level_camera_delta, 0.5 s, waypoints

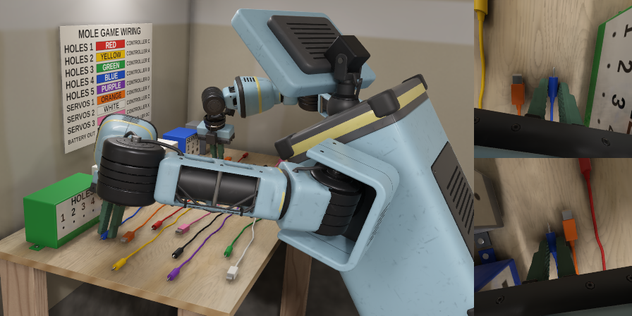R -33 492 1581, 11 96 27, 94 0 -35, 12. L -252 491 999, -19 95 -24, -89 -7 45, 17. Base. Camera 506, 2 30 96, 100 -6 0

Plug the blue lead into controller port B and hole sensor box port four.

R500501500500500500489 L506503498497500494483 B500500500
